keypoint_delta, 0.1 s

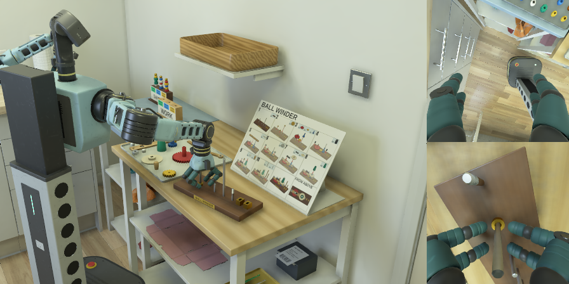R -38 796 1430, 0 100 0, 89 0 45, 27, tips 19 -22 109, 19 21 109, -19 21 109, -19 -21 109. L -676 574 1991, 0 100 0, 81 0 -58, 112, tips 19 66 131, 19 -66 131, -19 -66 131, -19 66 131. Base. Camera 1620, 0 40 92, 100 0 0

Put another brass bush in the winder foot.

R495468513496500499504500501t500500500i500500500m500500499r500500499 L500500500 B500500500
